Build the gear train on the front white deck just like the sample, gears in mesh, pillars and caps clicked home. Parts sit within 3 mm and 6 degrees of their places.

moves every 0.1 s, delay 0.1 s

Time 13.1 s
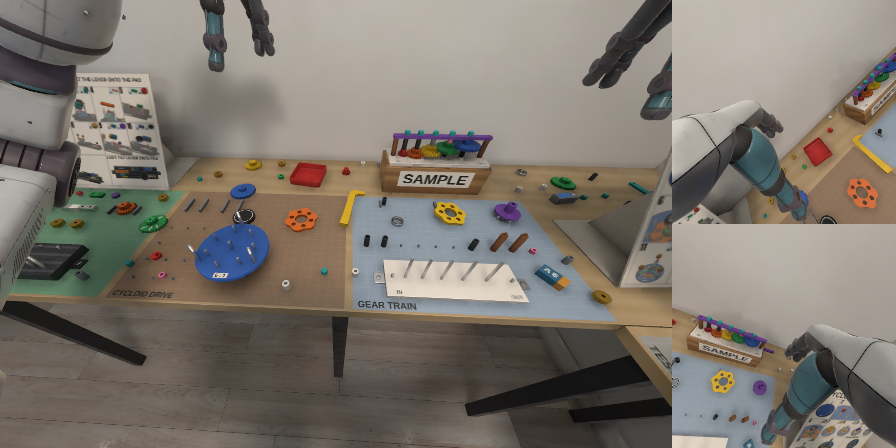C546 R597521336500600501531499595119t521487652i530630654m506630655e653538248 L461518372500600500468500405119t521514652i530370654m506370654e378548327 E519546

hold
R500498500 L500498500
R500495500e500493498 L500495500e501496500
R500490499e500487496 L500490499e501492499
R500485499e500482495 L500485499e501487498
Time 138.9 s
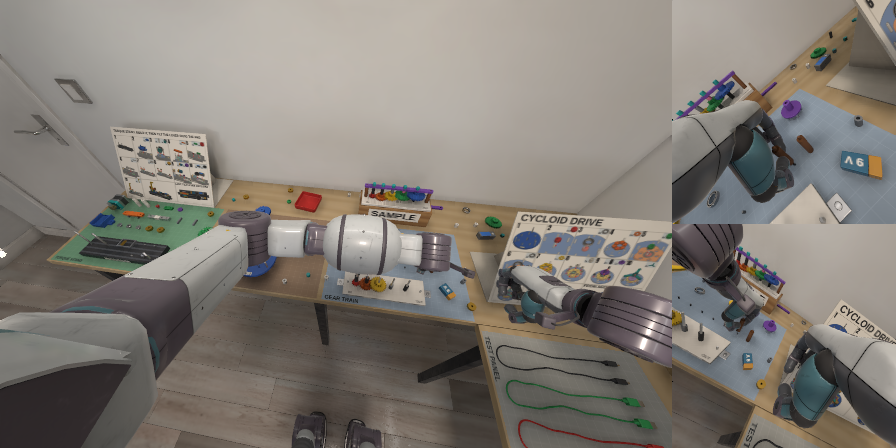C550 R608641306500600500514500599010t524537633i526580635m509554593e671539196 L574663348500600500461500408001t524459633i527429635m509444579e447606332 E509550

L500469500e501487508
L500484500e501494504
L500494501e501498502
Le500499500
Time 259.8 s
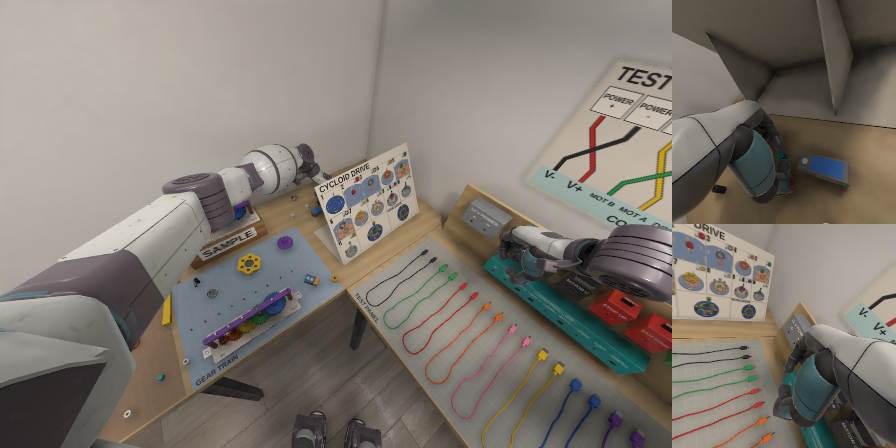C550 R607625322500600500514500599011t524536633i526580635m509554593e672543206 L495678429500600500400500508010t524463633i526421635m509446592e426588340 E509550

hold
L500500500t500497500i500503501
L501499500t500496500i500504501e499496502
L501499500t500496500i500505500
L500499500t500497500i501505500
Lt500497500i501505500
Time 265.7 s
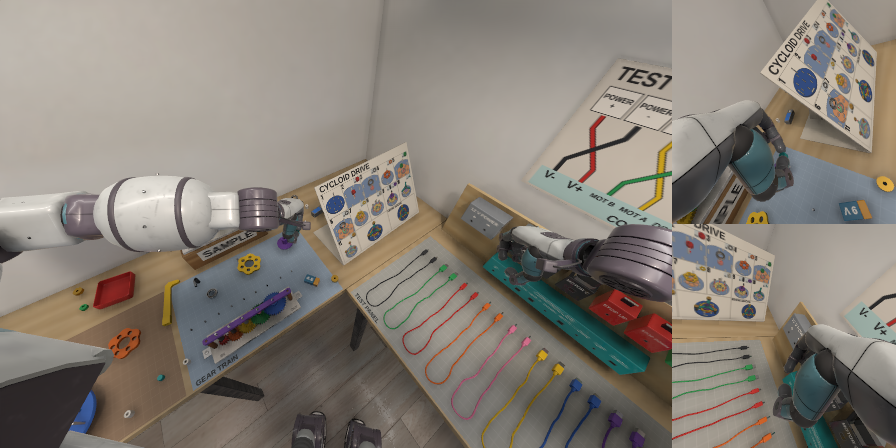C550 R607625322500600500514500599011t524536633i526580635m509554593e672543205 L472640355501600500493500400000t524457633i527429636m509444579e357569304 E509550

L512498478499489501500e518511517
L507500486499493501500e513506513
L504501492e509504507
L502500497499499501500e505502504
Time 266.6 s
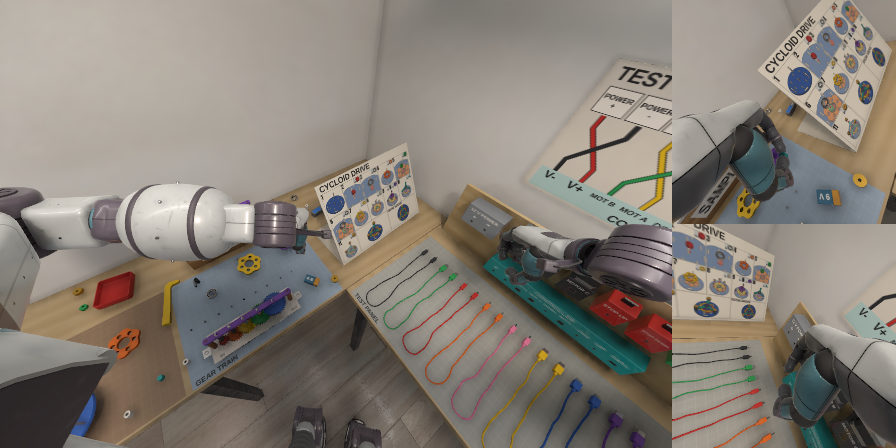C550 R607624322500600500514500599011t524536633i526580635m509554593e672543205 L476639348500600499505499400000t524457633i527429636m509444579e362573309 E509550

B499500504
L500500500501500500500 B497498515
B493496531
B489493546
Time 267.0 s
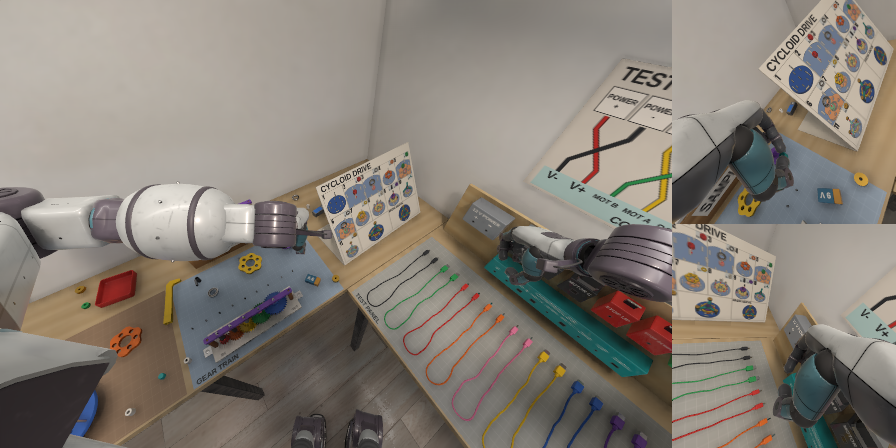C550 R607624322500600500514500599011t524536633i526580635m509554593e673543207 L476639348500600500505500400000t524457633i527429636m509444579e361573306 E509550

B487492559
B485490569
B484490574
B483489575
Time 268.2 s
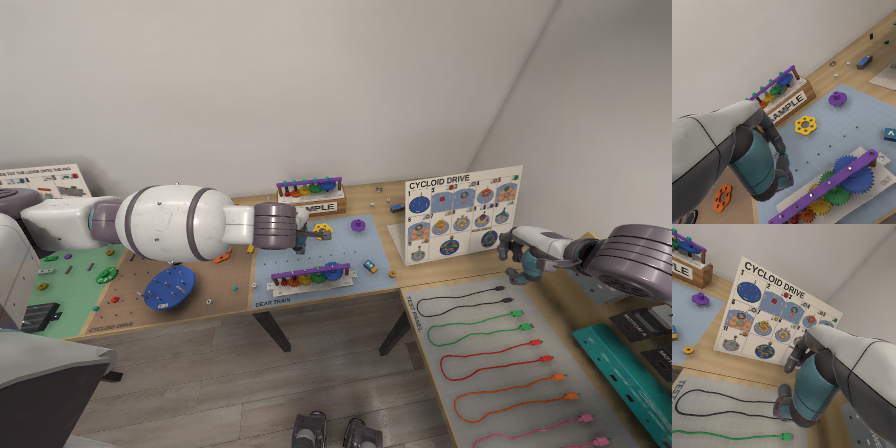C550 R607624322500600500514500599011t524536633i526580635m509554593e672543205 L476639348500600500505500400000t524457633i527429636m509444579e362573309 E509550

hold
hold
L501501498
L503504497500499500500t501495498i501506497
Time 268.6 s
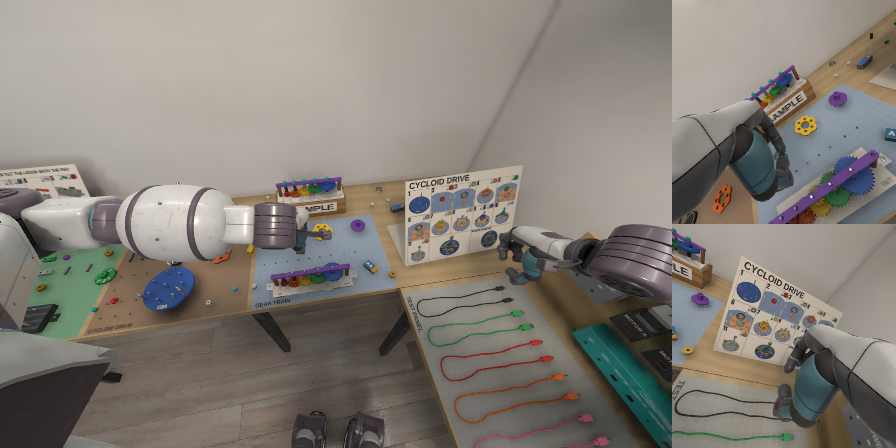C550 R607624322500600500514500599011t524536633i526580635m509554593e672543205 L476639348500600500505500400000t524457633i527429636m509444579e362573309 E509550

L508511492500498500500
L514517487500496500500t501494498i501507497
L518524482500495500500
L521528480500494500500
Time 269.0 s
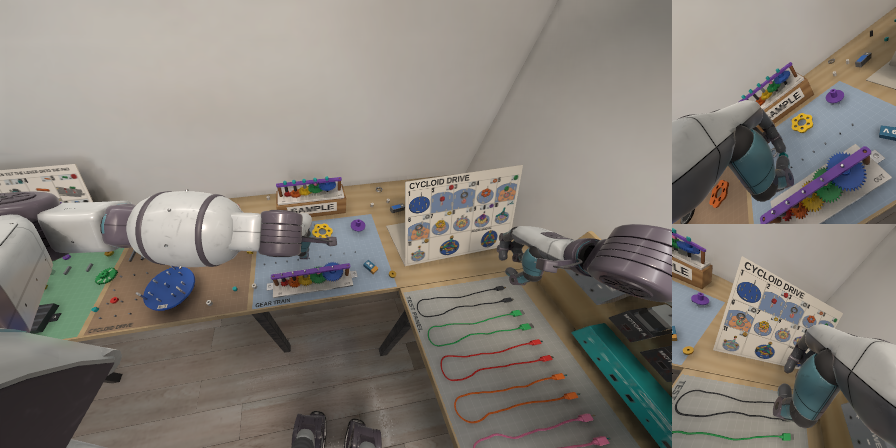C550 R607624322500600500514500599011t524536633i526580635m509554593e672543205 L480644344501600500509500400000t525457633i527430636m509444579e368580312 E509550

L518527482500495501500e525525510
L514522486500497501500e520519508
L507513493500498500500e511510504
L503508496
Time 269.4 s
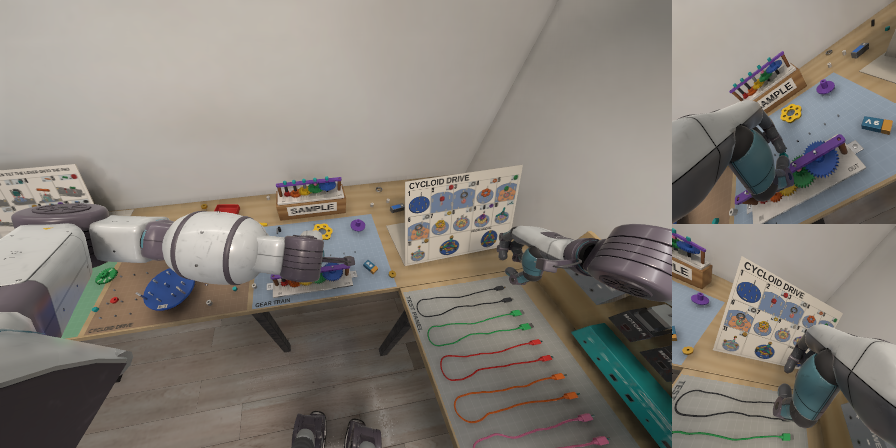C550 R607624322500600500514500599011t524536633i526580635m509554593e672544205 L486654338500600500515500401000t525457634i527430636m509444579e375588315 E509550

hold
L500501500
hold
hold
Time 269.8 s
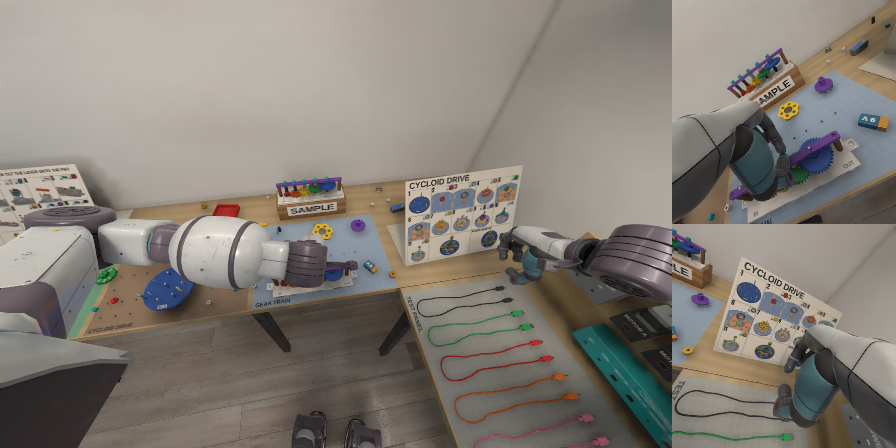C550 R607624322500600500514500599011t524536633i526580635m509554593e672543205 L487655337500600500515500401000t525457634i527430636m509444579e376589315 E509550

hold
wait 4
L499504501
L498507501501500500500
L498507501
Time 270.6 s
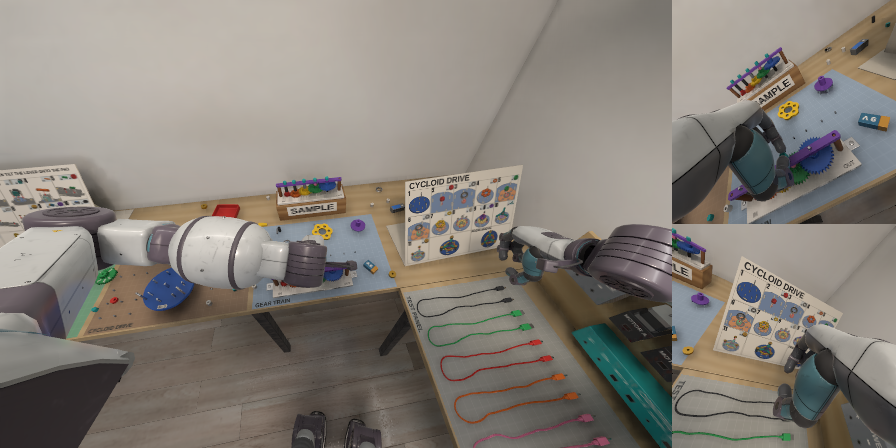C550 R607624322500600500514500599011t524536633i526580635m509554593e672543205 L486656338500600500515500401000t525457634i527430636m509444579e375589314 E509550

L499504500
L500504500
L500505500
L500505500
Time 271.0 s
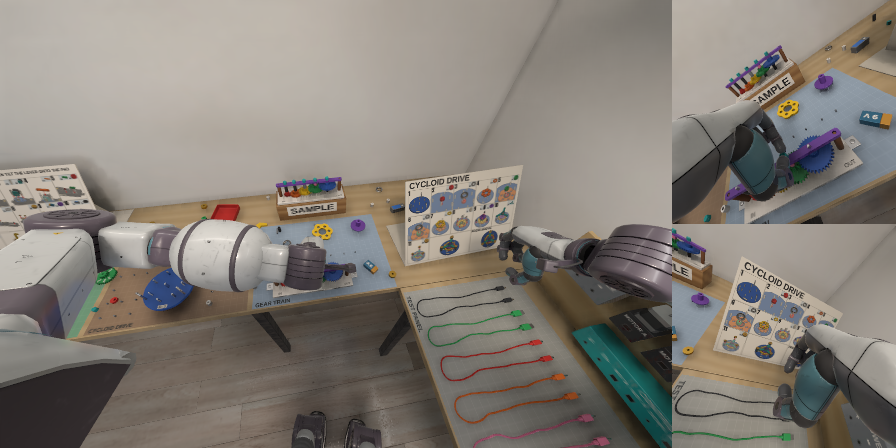C550 R607624322500600500514500599011t524536633i526580635m509554593e672543205 L486658338500600501515500401000t525457634i527430636m509444579e375590314 E509550

L500504500
hold
hold
hold
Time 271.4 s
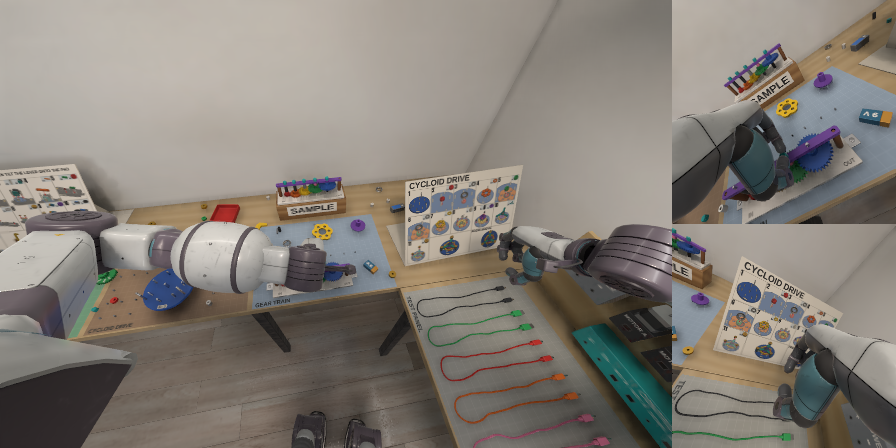C550 R607624322500600500514500599011t524536633i526580635m509554593e672543205 L486659338500600501515501401000t525457634i527430636m509444579e375591313 E509550

L500502500t501490496i502510494m500500501
L500504500t501486494i503514492
L500506500t501486493
L500506500m500500499
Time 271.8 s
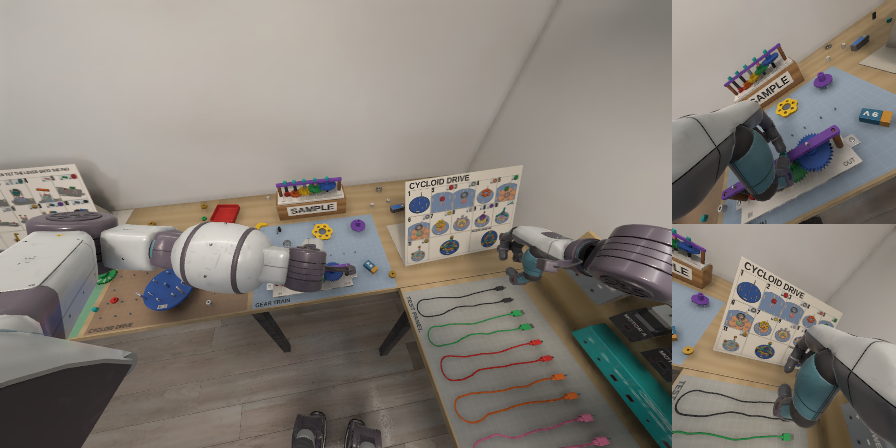C550 R607624322500600500514500599011t524536633i526580635m509554593e672543206 L486660338500600501515501401000t524457633i528430636m509444580e375591313 E509550

L500507500t502486494
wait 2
L501503501
L501501501
L501500501
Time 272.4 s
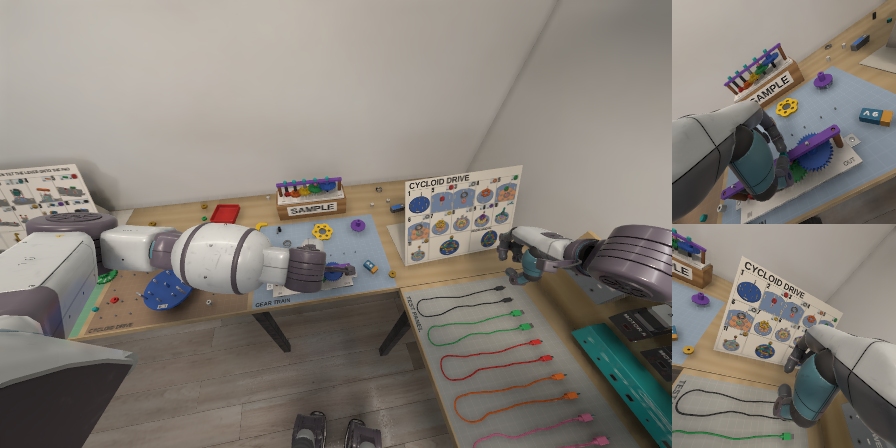C550 R607625322500600500514500599011t524536633i526580635m509554593e672543206 L486660338500600501515501401000t524457633i528430636m509444579e375591313 E509550

L501498500
hold
L501498501
hold
hold
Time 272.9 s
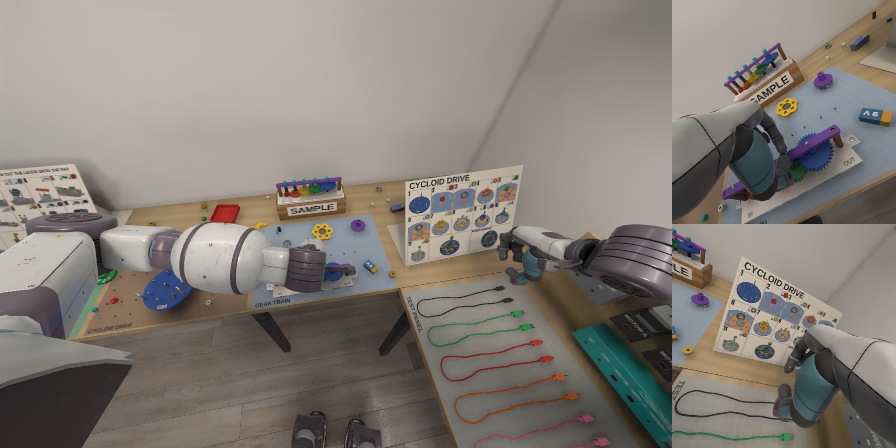C550 R607624322500600500514500599011t524536633i526580635m509554593e672543205 L486660338500600501515501401000t524457634i528430636m509444579e375591313 E509550

L501499500t501493497i500508496
L501500500t500500499i500500499
Lt500501500i500499500
hold
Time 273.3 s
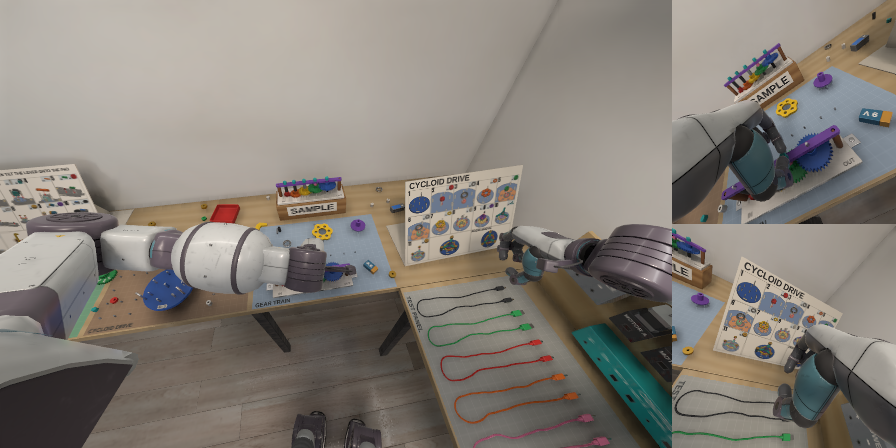C550 R607624322500600500514500599011t524536633i526580635m509554593e672543205 L486660338500600501515501401001t524458634i528429636m509444579e375591313 E509550

L500501500t500501500i500498500
hold
L500499500t501505500i500495500m500500501e501496503
L499495501t501509501i499491499m500501506
L498487504500502500500t501507499i499493499m500502509
L496481507500504501500t500502499i499496499m500502509
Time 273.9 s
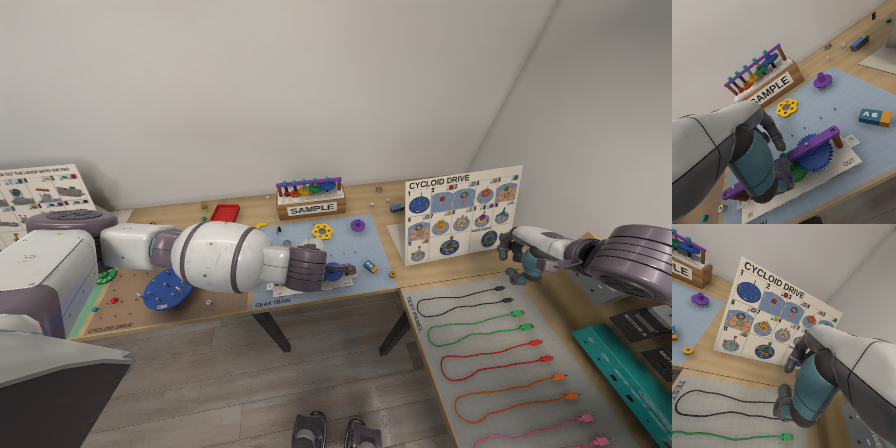C550 R607624322500600500514500599011t524536633i526580635m509554593e672543205 L486659338500600501515501401011t524465634i527422636m509445582e375589314 E509550

L492476515500507501500t500498499i499499500m500500507
L487474523499511500500i499500500m500499505
L482474532499515500500
L478477537500518499500t500499500m500500502e466460483
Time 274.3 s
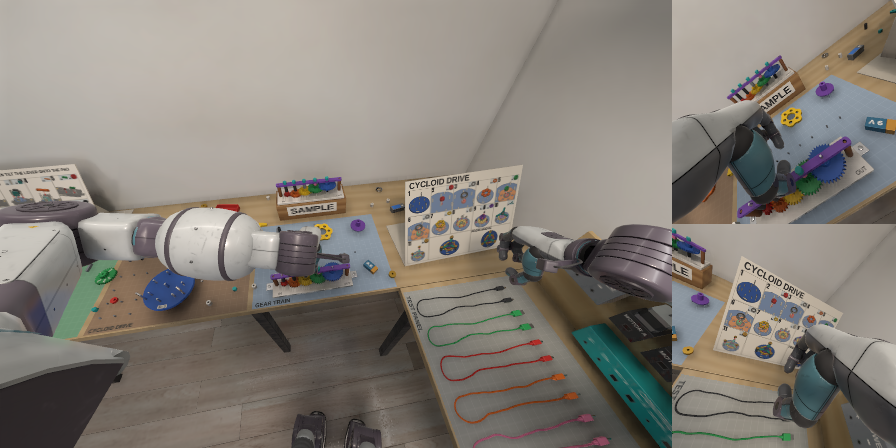C550 R607624322500600500514500599011t524536633i526580635m509554593e672543205 L482649345499600500503500400011t524464633i526420635m509446591e367579311 E509550

L476479540500519499500e467461480
L476479541500519499500
L476478541500520499500
L476480541500520499500
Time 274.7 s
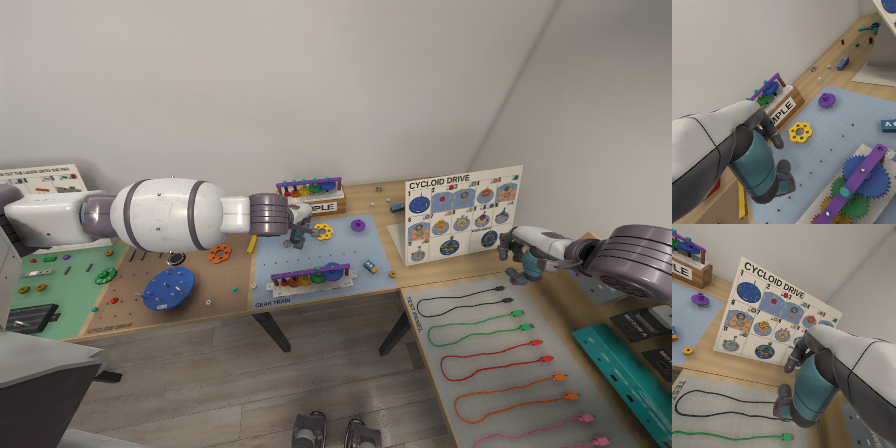C550 R607624322500600501514500599011t524536633i526580635m509554593e672543205 L473640361499600501476500403010t524464633i526420635m509446593e355565304 E509550

L477480540500519499500
L478482538499518499500
L482485532500515499500
L486488525500511499500
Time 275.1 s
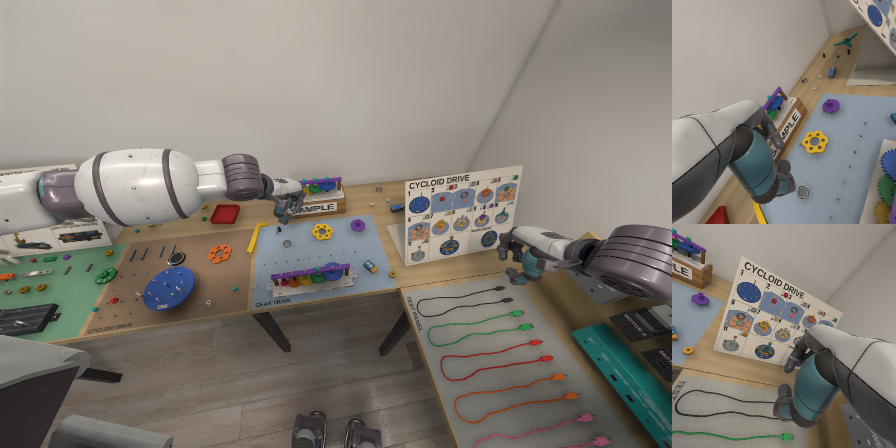C550 R607624322500600500514500599011t524536633i526580635m509554593e672543205 L464633377499600500451500413010t524464633i526420635m509446593e351557300 E509550

L492493514500507500500e498491500
L496496508500504500500
hold
L499499501
